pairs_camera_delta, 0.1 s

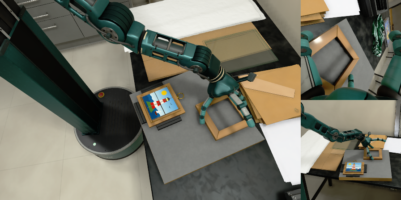R 280 60 629, 36 91 19, -73 41 -55, 148, tips 0 -100 142, 87 50 142, -86 50 142. Base. Camera 696, -13 -47 -87

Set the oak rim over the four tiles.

position x=+1 y=+2 z=+4 rotation rx=+0.0 ry=+0.0 rz=-0.1 thumb thumb_x=+0 thumb_y=+4 thumb_z=+3 index index_x=-4 index_y=-3 index_z=+4 middle middle_x=+3 middle_y=-2 middle_z=+3
